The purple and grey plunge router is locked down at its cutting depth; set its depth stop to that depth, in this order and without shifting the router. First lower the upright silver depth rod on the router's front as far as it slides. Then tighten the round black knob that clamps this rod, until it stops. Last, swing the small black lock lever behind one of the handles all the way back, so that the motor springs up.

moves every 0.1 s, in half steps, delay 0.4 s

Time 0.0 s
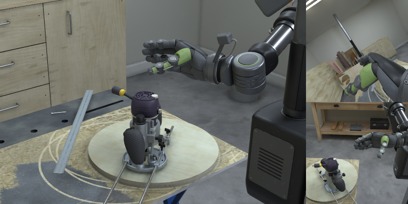C525 R501600512402517489486486598083t516498613i525600610m507602614r489602610l471598591e597584548

hold
Ri499500500m500499500
Ri497500500m499483499r499492502l500498501
Ri495500500m499459487r498467499l501481506
Ri494500499m500452466r499447479l502457498
Ri495500499m500469463r500456457l503450476
Rm501488471r501479457l503467463
Rm501497489r501497474l501489470
Rm500498495l500500486
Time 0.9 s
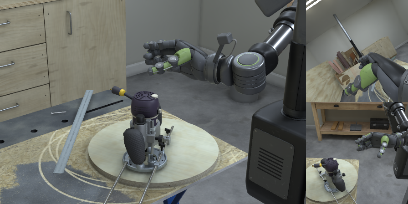C525 R501600512402517489486486598072t516498613i521600610m506572608r487579612l471586596e597584548

Rm500500497r500500496l500501495
R500502503501502499500t500506500i499495502r500500498
R503508506503504494500t500512500i499490503e493504507
R506516514507508487500t500511500e486508514
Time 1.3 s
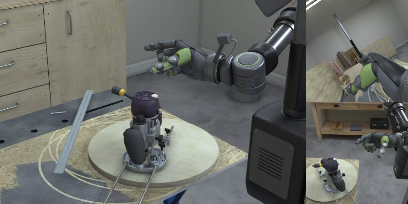C525 R501600512402517489486486598061t516498613i517600609m506550574r488546566l474544561e597584548

R509528522511512480500t500511500i500491502e481512520
R512534531516516474500t500511500i500491502e479514519
R514540535519518471500t500510500i500491502e482510513
R514540535518520470500t500508500i500490501e489504503
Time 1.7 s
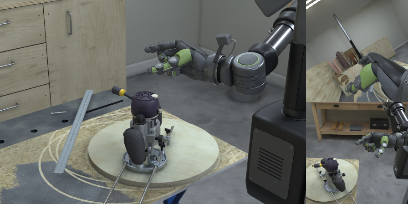C525 R501601513402519490488485598050t516506614i516594611m506550571r488546564l474544558e597584549

R514542535518520470500t500507500i500496501
R514542535518520470500t500506500i500498500
R514542538519520468500t500502500i501496500
R514544538519520468500i500497500
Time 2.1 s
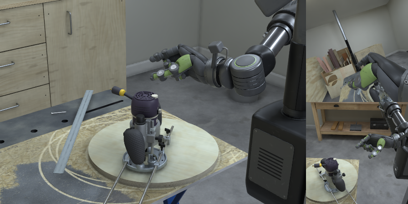C525 R504608519407536503494477597033t516518614i517583613m506550571r488546564l474544558e593586552

R515548542519522468500t501509498i501491500m500500498r500500499l500500499e492492482
R517554543518522470500t500501500i500501500m500500499r500501500l500499500e492494482
R518558548518520470500r500500501e488496486
R518560550518520470500m500500501r500500501l500500501e483502495
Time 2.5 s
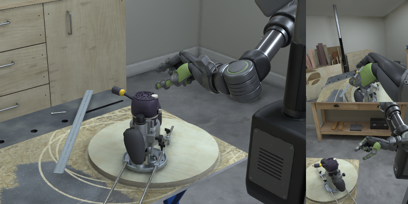C525 R507617527417553520501465594023t516523614i518575613m506550571r488546564l474544558e592586551

R518562553519520468500
R517564549518520470500
R512568542518518473500
R504572531514514477500
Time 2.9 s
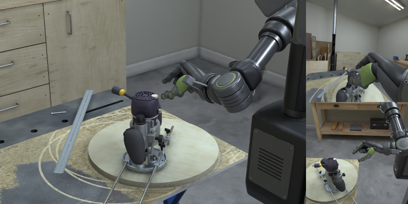C525 R511628536433564538506454588020t516525613i518573613m506550570r488546564l474543558e590585548

R492576520509510484500
R486566509505508489500
R489548503e461510474
R494526500503502497500e481502479
